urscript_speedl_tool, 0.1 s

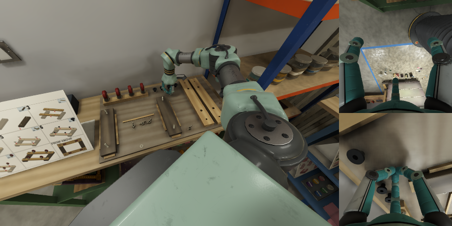R 1 571 622, 0 100 0, -52 0 -85, 1, tips 0 -9 147, 6 4 147, -8 4 147. L -509 316 -105, 0 100 0, 74 0 68, 142, tips 0 82 147, 71 -41 147, -71 -41 147. Base. Head -42 52. Camera 598, 0 79 61, 100 0 0

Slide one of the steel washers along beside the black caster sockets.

speedl(in_tool([0.004, -0.002, -0.020, 0.00, 0.00, 0.00]), a=5) # right
rq_move(255) # right
set_thumb([0.000, 0.000, 0.000]) # right
set_index([0.000, 0.000, 0.000]) # right
set_middle([0.000, 0.000, 0.000]) # right
speedl(in_tool([-0.003, 0.004, -0.002, 0.00, 0.00, 0.00]), a=5) # left
rq_move(0) # left
set_thumb([0.000, 0.000, 0.000]) # left
set_index([0.000, 0.000, 0.000]) # left
set_middle([0.000, 0.000, 0.000]) # left
set_base([0.000, 0.000, 0.00])
set_head([0.00, 0.00])
